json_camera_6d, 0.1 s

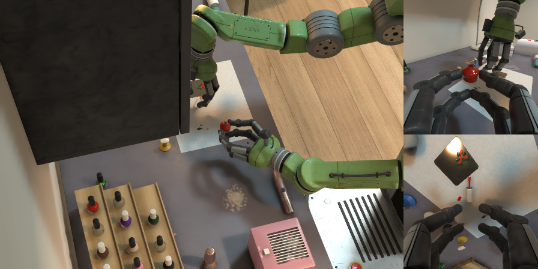R -17 -103 1857, -10 69 71, 93 33 -19, 25, tips 18 -20 146, 18 21 147, -18 20 146, -18 -20 146. L 69 -5 1749, -79 -42 45, 61 -66 44, 22, tips 18 18 146, 18 -20 146, -18 -5 145, -18 5 145. Camera 2319, 3 -54 -84
{"right": {"position": [-0.017, -0.103, 1.857], "rotation": [0.366, -0.642, 0.674, 0.925, 0.330, -0.187], "gripper": 0.025, "thumb": [0.018, -0.020, 0.146], "index": [0.018, 0.021, 0.147], "middle": [-0.018, 0.020, 0.146], "ring": [-0.018, -0.020, 0.146]}, "left": {"position": [0.069, -0.005, 1.749], "rotation": [-0.110, -0.623, -0.774, 0.608, -0.658, 0.443], "gripper": 0.022, "thumb": [0.018, 0.018, 0.146], "index": [0.018, -0.020, 0.146], "middle": [-0.018, -0.005, 0.145], "ring": [-0.018, 0.005, 0.145]}}

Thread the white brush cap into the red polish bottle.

{"right": {"position": [-0.016, -0.102, 1.858], "rotation": [0.366, -0.642, 0.673, 0.925, 0.332, -0.187], "gripper": 0.025, "thumb": [0.018, -0.020, 0.146], "index": [0.018, 0.021, 0.146], "middle": [-0.018, 0.019, 0.146], "ring": [-0.018, -0.019, 0.146]}, "left": {"position": [0.069, -0.005, 1.749], "rotation": [-0.110, -0.623, -0.775, 0.608, -0.658, 0.443], "gripper": 0.007, "thumb": [0.018, -0.001, 0.137], "index": [0.018, 0.008, 0.133], "middle": [-0.018, 0.021, 0.129], "ring": [-0.018, -0.021, 0.129]}}
